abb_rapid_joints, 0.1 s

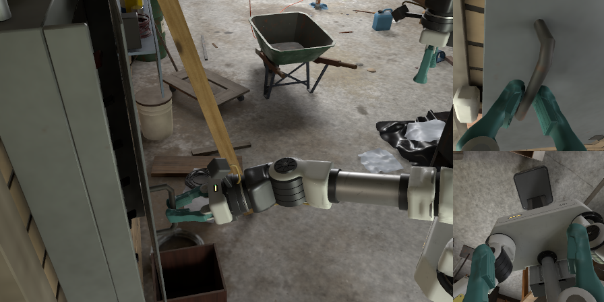R joints 57 20 122 75 161 -115 -122, 280 0 1674, 0 0 -100, 0 -100 0, 72. L joints 96 34 80 100 60 -28 93, 534 522 1567, 77 59 -25, 61 -79 1, 9. Torso joints 995. Camera 193 882 2053, 44 -67 -60, -84 -55 0
T_ROB_R: MoveAbsJ [57.4,20.1,122.2,74.5,161.2,-115.3,-121.8], vmax, fine, tool0;
T_ROB_R: g_MoveTo 72.0;
T_ROB_L: MoveAbsJ [95.8,34.3,79.7,99.7,59.6,-27.6,93.0], vmax, fine, tool0;
T_ROB_L: g_MoveTo 8.7;
Set_torso [995.0];

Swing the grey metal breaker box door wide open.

T_ROB_R: MoveAbsJ [57.2,20.0,121.9,74.4,161.3,-115.2,-121.9], vmax, fine, tool0;
T_ROB_L: MoveAbsJ [105.4,30.0,88.4,108.5,57.6,-27.6,98.8], vmax, fine, tool0;
T_ROB_L: g_MoveTo 0.0;
